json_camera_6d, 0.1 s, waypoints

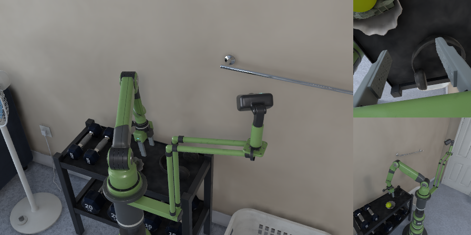R -141 156 2019, 14 81 58, 42 -58 70, 73. Camera 2117, -3 -78 -63
{"arm": {"position": [-0.141, 0.156, 2.019], "rotation": [-0.895, -0.144, 0.423, 0.424, -0.575, 0.700], "gripper": 0.073}}

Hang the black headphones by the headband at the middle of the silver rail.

{"arm": {"position": [-0.044, 0.143, 2.027], "rotation": [-0.878, -0.116, 0.465, 0.442, -0.570, 0.692], "gripper": 0.064}}
